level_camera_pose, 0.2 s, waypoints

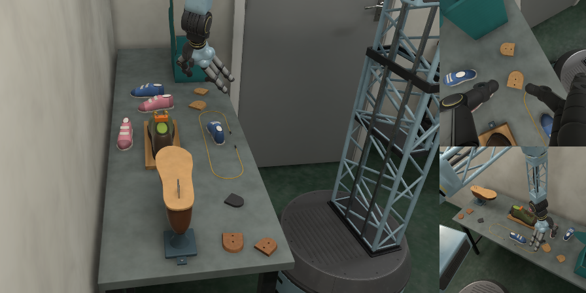R -55 682 1486, 2 90 43, 93 14 -34, 52, tips 0 -40 170, 30 121 160, 0 35 167, -30 121 160. Camera 818, 2 56 83, 100 -4 0
R486671622502590543593514466052t500500500i500500500m500500500r500500500

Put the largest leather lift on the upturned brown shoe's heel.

R485687622511591539591507458058t500499496i500505496m500505501r500504497
